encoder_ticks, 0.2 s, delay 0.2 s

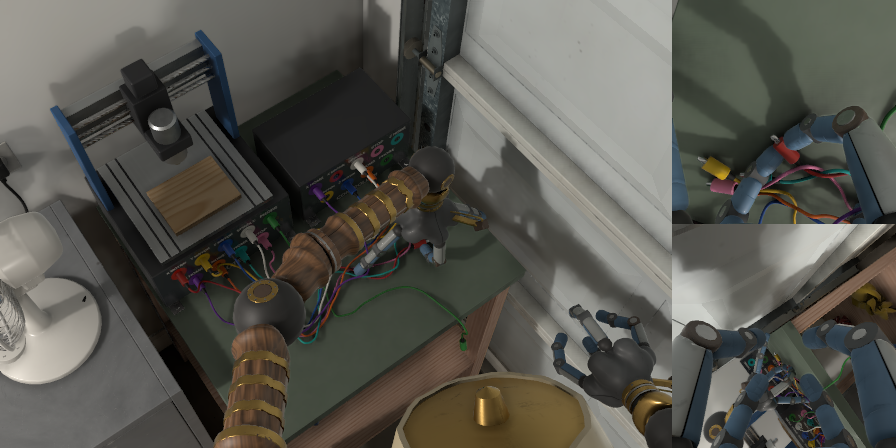R joints 107 70 -134 136 -10 -34 -43, 545 -348 897, 85 17 -50, -34 90 -27, 61, tips 0 -40 179, 41 0 179, 0 41 179, -40 0 179. L joints 1 70 -85 52 71 -81 72, 791 -86 820, 0 0 -100, -93 -36 0, 9, tips 0 13 163, 140 0 163, 0 -15 163, -143 0 160. Torso joints 354. Base. Camera 4 114 2301, 50 -2 -87, -9 -100 -3
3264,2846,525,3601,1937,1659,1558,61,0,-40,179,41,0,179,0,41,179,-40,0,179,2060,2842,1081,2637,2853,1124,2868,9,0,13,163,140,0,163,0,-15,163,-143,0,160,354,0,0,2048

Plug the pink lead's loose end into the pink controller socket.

3264,2846,525,3600,1937,1659,1558,62,0,-40,179,41,0,179,0,41,179,-41,0,179,2061,2841,1081,2637,2853,1126,2868,0,0,6,158,130,0,170,0,-2,154,-134,0,167,354,0,0,2048
